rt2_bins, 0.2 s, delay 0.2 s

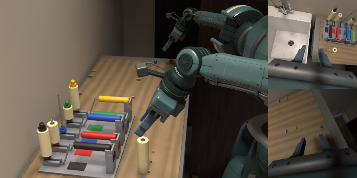R 48 -789 132, 43 -34 -83, -62 -78 0, 46. L 506 84 323, 44 -31 -84, -58 -82 0, 44. Base. Camera 758 752 807, -29 -83 -48, -94 34 -2

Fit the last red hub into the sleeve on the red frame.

0 112 116 114 128 127 125 149 128 128 128 128 128 128 153 128 128 128
